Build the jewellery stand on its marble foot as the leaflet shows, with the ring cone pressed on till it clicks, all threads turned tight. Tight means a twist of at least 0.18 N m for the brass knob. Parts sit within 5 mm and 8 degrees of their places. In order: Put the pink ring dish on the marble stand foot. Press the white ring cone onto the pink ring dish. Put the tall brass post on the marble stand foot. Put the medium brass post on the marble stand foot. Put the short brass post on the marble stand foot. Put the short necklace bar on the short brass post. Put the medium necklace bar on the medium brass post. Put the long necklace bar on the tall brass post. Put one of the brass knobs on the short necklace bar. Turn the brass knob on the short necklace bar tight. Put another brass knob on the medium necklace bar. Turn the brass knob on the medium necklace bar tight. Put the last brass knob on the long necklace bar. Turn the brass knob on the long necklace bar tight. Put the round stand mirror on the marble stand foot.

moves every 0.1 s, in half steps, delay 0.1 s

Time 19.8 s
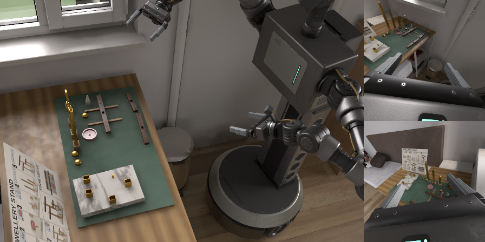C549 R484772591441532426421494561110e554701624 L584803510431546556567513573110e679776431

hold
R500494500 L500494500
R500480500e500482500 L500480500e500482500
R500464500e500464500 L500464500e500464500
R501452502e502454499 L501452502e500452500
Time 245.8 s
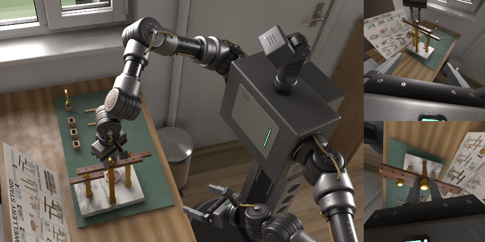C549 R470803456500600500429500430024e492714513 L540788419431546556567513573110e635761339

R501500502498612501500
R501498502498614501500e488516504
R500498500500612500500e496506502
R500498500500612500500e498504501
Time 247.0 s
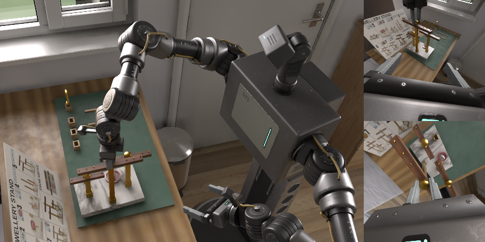C549 R470803456500600500510500599024e488719514 L540788419431546556567513573110e635761339

R501498502498612501500e501496502
R500498500500612500500e499500503
R500498500500614500500e500500500
R500498500500614500500e500500500
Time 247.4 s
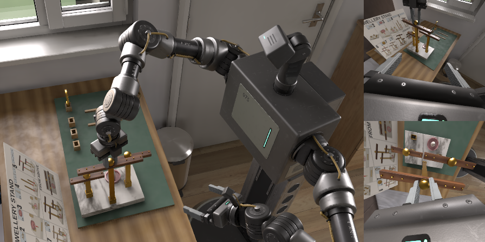C549 R470803456500600500580500560024e489719514 L540788419431546556567513573110e635761339

R500498500498612501500e501498502
R501498502498612501500e499498503
R501498502500612500500e501498502
R500498500500612500500e498502501
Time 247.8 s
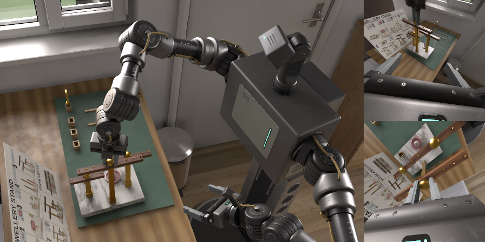C549 R470803456500600500599500483024e489719514 L540788419431546556567513573110e635761339

R500498500500612500500e500500500
R500498500500612500500
R500498500500604500500
R501498502500566500500
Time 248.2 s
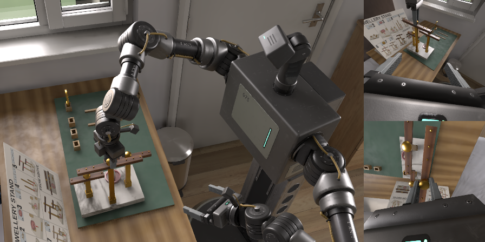C549 R470803456500600500555500417024e488720514 L540788419431546556567513573110e635761339

R501500502500526500500
hold
hold
R500498500500498500510
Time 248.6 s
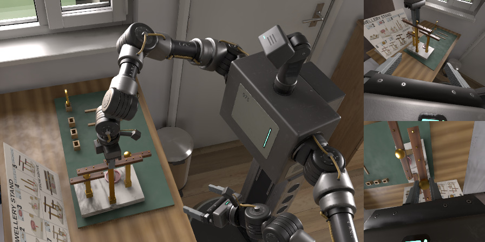C549 R470803456500600500537500407024e487722515 L540788419431546556567513573110e635761339

R500498500500500500508
Re505492497
hold
R503498501500498500500
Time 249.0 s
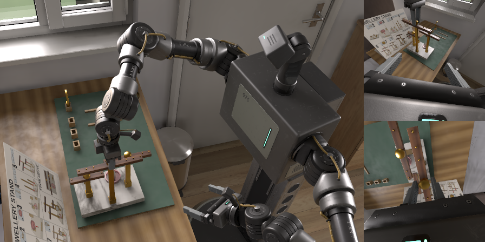C549 R470803456500600500537500407032e487721515 L540788419431546556567513573110e635761339

R500500500500494500500
R500500500500484500500
R500500500500452500500
R500498500500414500500
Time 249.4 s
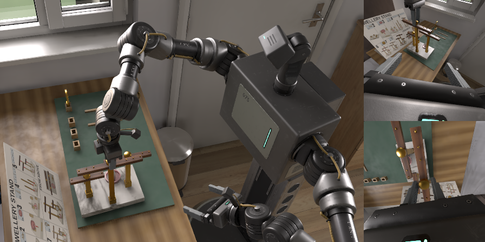C549 R470803456500600500546500411032e488721514 L540788419431546556567513573110e635761339

R500500500500394500500e512478496
R501500502500388500500
R501498502501390502500
R500500500500388500500e518476495
